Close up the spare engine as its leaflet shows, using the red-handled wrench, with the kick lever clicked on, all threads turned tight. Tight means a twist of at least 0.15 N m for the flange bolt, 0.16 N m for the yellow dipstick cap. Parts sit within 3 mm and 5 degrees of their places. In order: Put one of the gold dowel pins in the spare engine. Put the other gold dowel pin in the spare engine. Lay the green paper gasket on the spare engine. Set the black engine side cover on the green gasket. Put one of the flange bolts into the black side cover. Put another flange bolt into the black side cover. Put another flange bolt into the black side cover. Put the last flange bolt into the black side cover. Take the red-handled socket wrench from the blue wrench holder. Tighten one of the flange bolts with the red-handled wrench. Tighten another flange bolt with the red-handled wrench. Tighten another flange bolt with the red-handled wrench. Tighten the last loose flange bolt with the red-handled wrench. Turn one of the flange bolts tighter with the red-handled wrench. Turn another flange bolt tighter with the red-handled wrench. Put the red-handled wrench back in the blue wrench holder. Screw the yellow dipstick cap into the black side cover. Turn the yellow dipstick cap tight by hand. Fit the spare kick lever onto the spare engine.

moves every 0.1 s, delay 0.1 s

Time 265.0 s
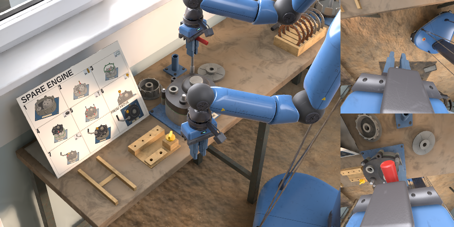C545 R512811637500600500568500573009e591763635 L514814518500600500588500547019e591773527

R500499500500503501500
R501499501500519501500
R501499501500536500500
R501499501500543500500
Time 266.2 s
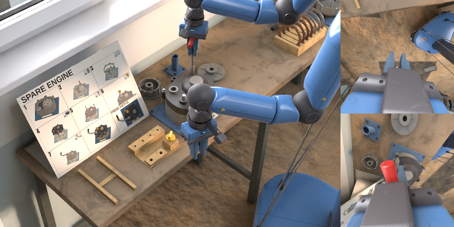C545 R513811637500600500597500478009e592764635 L514814518500600500588500547019e591773527

hold
R500499501500499500500
R500498501501497500500
R500495500
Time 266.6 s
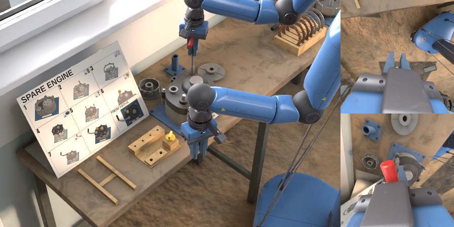C545 R513811637500600500598500479009e592764635 L514814518500600500588500547019e591773527

R500492500
R500490501
R499491499500498500500
R490493490499490500500
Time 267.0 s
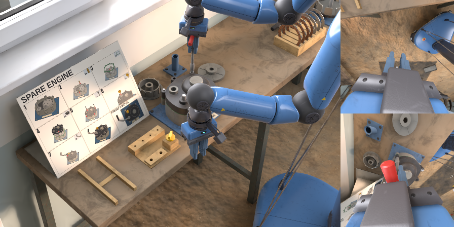C545 R512808637500600501598500480009e591764635 L514814518500600500588500547019e591773527

R480494480500480500500
R469496470500471500500
R461499463500465500500
R461500462500464500500
